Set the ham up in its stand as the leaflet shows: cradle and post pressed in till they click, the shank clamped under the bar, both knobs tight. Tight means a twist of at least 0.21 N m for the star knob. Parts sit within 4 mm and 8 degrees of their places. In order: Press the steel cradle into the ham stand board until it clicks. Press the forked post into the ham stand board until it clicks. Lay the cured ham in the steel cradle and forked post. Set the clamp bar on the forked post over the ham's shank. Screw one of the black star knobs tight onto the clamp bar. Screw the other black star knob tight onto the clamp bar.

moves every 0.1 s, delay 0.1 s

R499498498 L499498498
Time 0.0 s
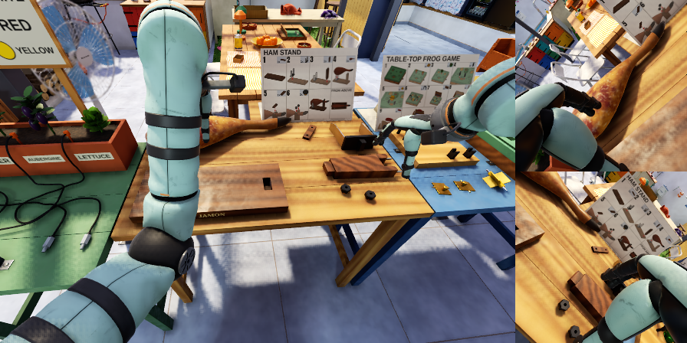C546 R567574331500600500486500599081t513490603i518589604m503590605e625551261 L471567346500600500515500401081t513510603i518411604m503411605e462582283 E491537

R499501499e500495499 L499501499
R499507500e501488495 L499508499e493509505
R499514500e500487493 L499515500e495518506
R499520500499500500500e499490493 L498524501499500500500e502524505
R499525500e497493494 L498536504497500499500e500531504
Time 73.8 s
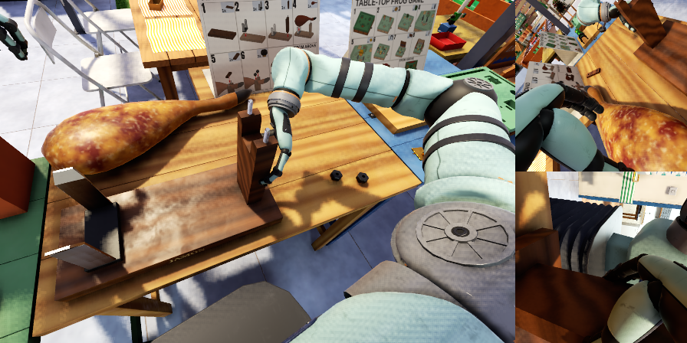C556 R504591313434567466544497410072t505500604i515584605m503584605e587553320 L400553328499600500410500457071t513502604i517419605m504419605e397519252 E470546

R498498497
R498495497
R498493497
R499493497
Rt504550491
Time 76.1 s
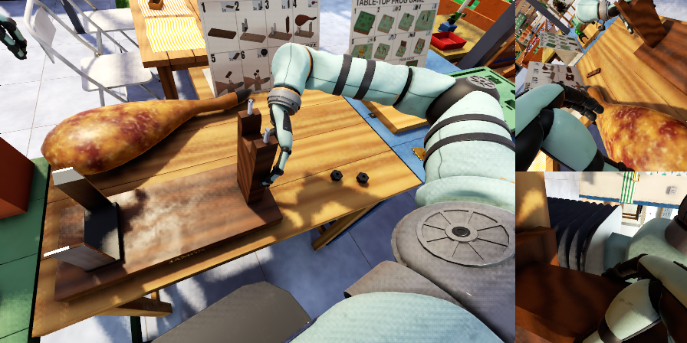C556 R504589313434567466544498410081t513489603i517590604m504589606e587553320 L400553328499600500410500457071t513502604i517419605m504419605e398519251 E470546

hold
R501497499i499498501
R503495501
R506492502
R510488504
R516482507i500499500
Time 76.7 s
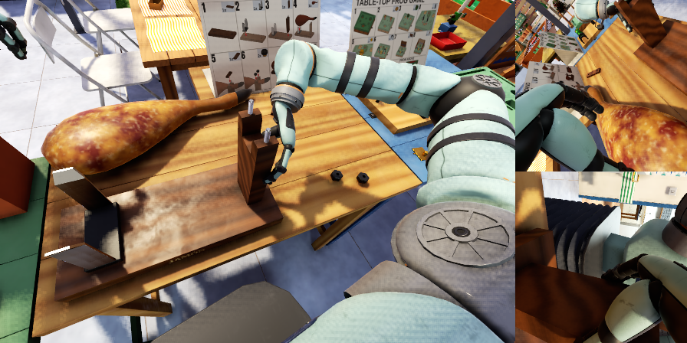C556 R506588313434567466544498410081t513489603i517588604m504589606e588551319 L400553328499600500410500457071t513502604i517419605m504419605e398519251 E470546

R523476510i501501500
R524474511i501502499
R519477509
R512485505i501503499
R505493501
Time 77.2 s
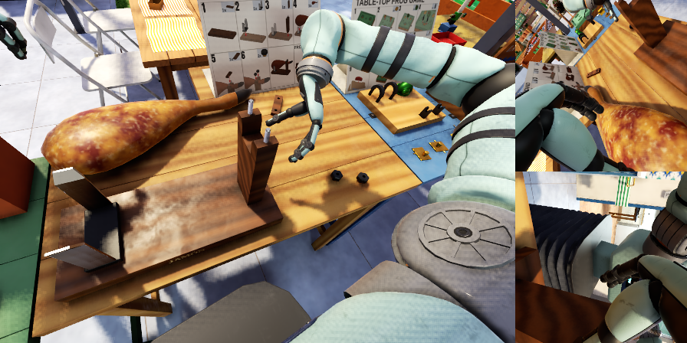C556 R517576319434567466544498410081t513489603i517586605m504589606e594543315 L400553328499600500410500457071t513502604i517419605m504419605e397519251 E470546

hold
hold
hold
E505493
E519474
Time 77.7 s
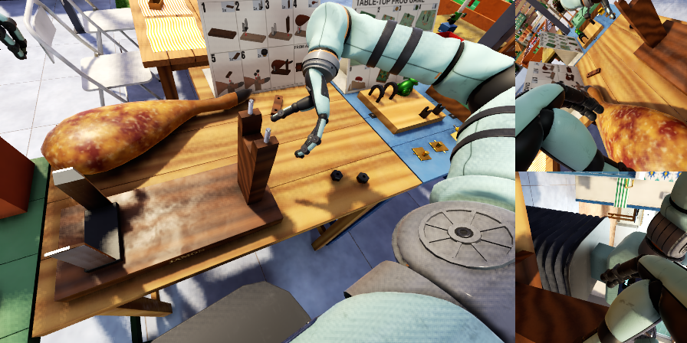C556 R518575320434567466544498410081t513489603i518588605m504589606e595542314 L401553328499600500410500457071t513502604i517419605m504419605e398519251 E470546

E533455
E537451
E526465
hold
hold
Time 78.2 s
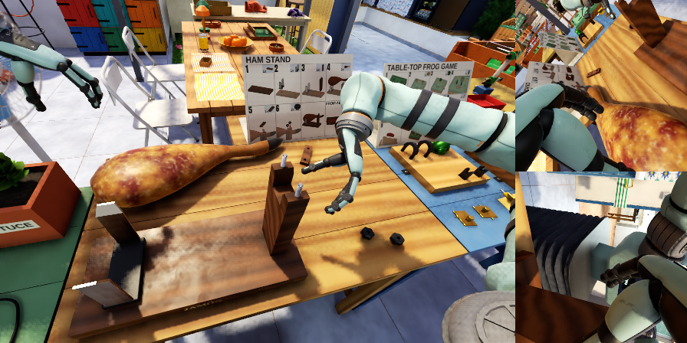C546 R532579313430567476530498405081t513489603i518588605m504589606e606546297 L416556339499600500404500470071t513502604i517419605m504419605e402523263 E478535

hold
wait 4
Lt500504500i500494499m500498500
Lt500514497i500484494m500489497
Lt500523490i500476488m500479491
Lt499523486i500477486m500477489
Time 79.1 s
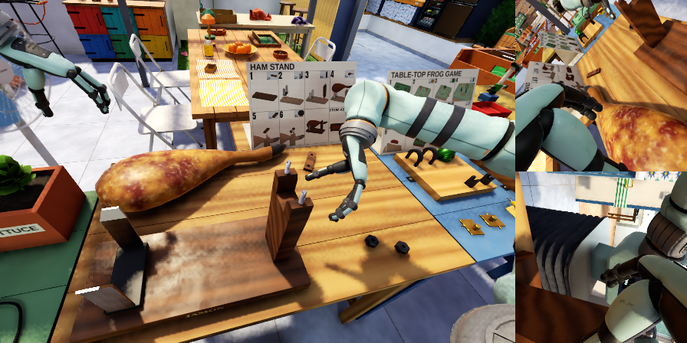C545 R532579313430567477529498404081t513489603i518588605m504589606e607546295 L417557339499600500404500471080t513507604i517413604m504416605e403523264 E479534

Lt499516487m500483490
Lt500508492m500489493
hold
hold
R504493491 L510499492
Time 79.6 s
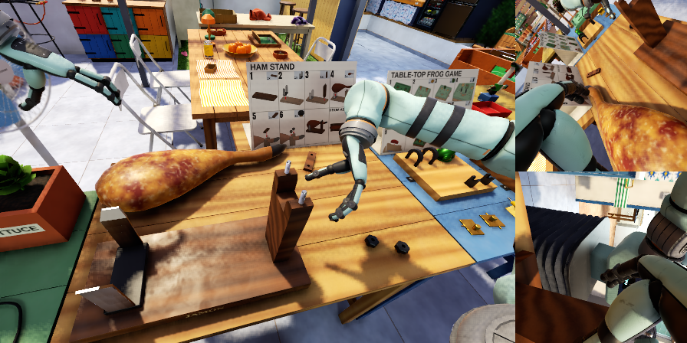C545 R532579313430567477529498404081t513489603i518588605m504589606e607546295 L417557339499600500404500471081t513531589i517390590m503391592e403523264 E479534

R510486481 L522499486
R518477468 L536498477
R524469458 L549498470
R526466453 L556498467
R527465452 L558498467
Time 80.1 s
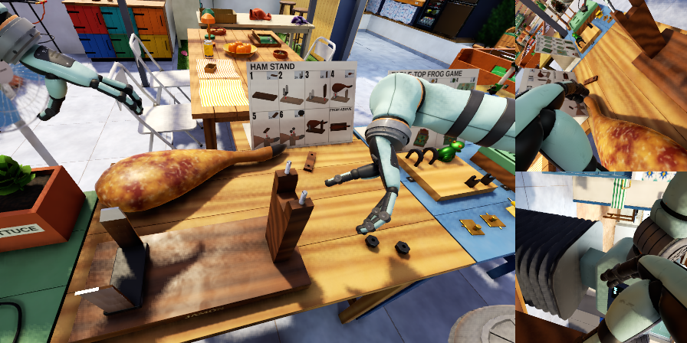C545 R540570300429567478529498404081t513489603i518588605m504589606e614534282 L433557331499600501404499471081t513531589i517390590m503390591e396517255 E479534

R526465454e504458442 L557499468
R524467457e500468443 L557499468
R519475466 L556499468
R512483477 L553499470
R506490488 L541499477
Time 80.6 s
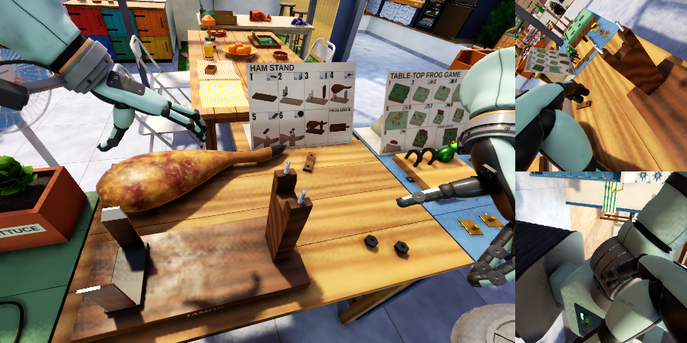C545 R553554278429567478528498404081t513489603i518588605m504589606e616513251 L464557314499600501404499471081t513531589i517390590m503390591e397510252 E479534

L527499485
L513499492
hold
hold
hold
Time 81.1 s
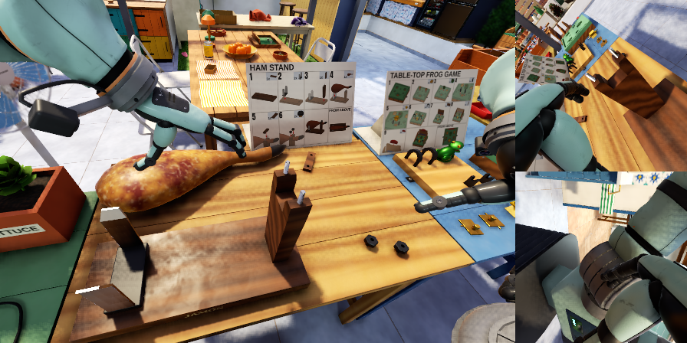C545 R554552275429567477529497404081t513489603i518588605m504589606e615512247 L477557307499600501404499471081t513531589i517390590m503390591e401507253 E479534

hold
hold
R500499499 L500499499
R501499499
hold
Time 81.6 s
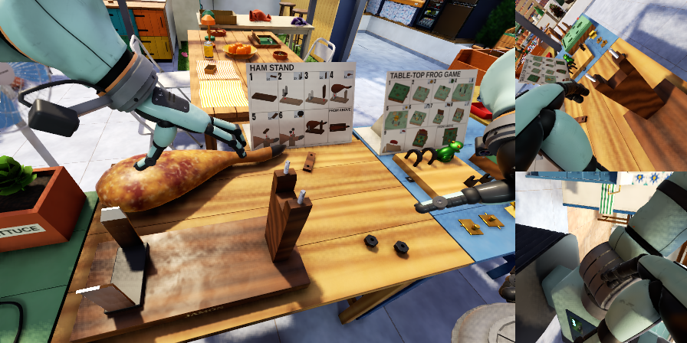C545 R554552275429567477529498404081t513489603i518588605m504589606e615512247 L477557307499600501404500471081t513531589i517390590m503390591e401507253 E479534

hold
hold
L499499500501500500500
L496500508505500501500
L491502523513500502500
L484503539522501504500e501501502
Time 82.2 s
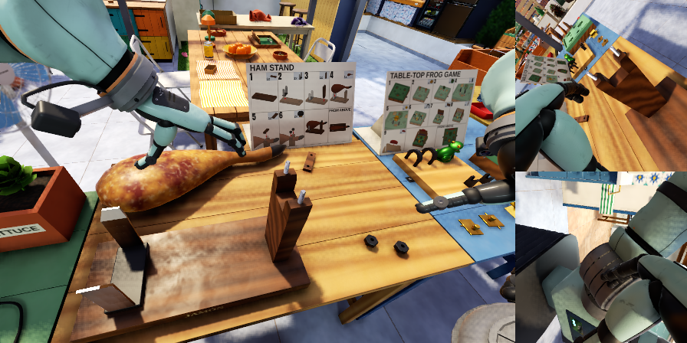C545 R555552275429567477529498404081t513489603i518588605m504589606e615512247 L477558309499600504404500471081t513531589i517390590m503390591e401507253 E479534

L476502552530503507500e501501502
L469497562538505511500
L463491568545507515500
L460483568551511521500
L461475561554516527500e500505503
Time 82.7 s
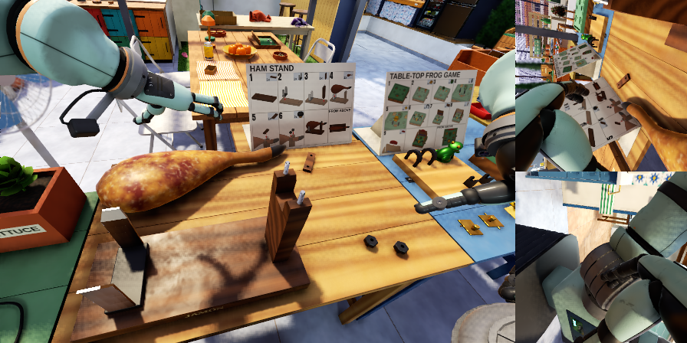C545 R555552275429567477529497404081t513489603i518588605m504589606e615512247 L463557342487579560402500479081t513531589i517390590m503390591e401510255 E479534

L466471548554521532500e501504504
L474473533552526537500e501505504
L483480518549530542500e501507506
L492494501545534544500e498512507
L496510486538537544500e497512506
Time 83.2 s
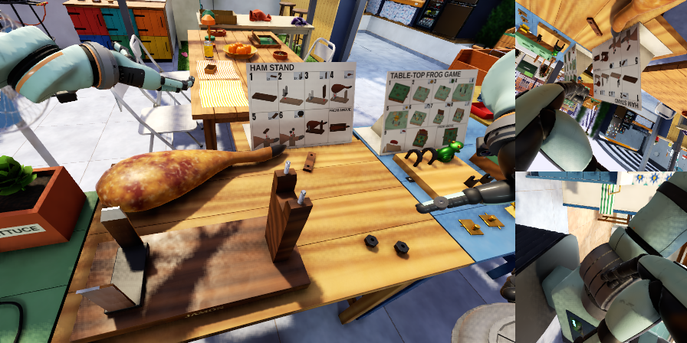C545 R555552275429567477529498404081t513489603i518588605m504589606e615512247 L448542366508487599415448500081t513531589i517390590m503390591e401512257 E479534

L496526475530538543500e498511506
L492537467522538540500
L486542463515537536500
L481542463510534532500
L478537466505529526500
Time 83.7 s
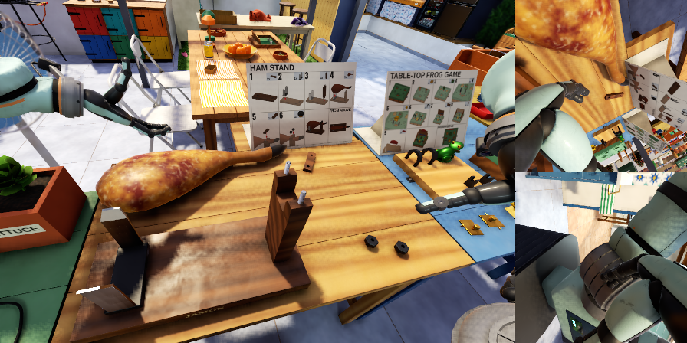C545 R555552275429567477529498404081t513489603i518588605m504589606e615512247 L447557351584480550478403500081t513531589i517390590m503390591e400516259 E479534

L479528472502522520500
L484519480500515514500
L491509488499508507500
L497501495500503502500
L500498498
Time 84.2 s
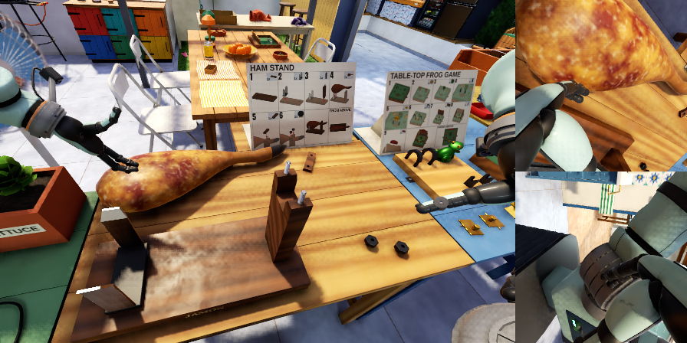C545 R555552275430567477529498404081t513489603i518588605m504589606e615512247 L438573338598510515510401497081t513531589i517390590m503390591e400518260 E479534

L500498499500500500500
hold
R499499499
R498498501501501501500
R495497506502502504500
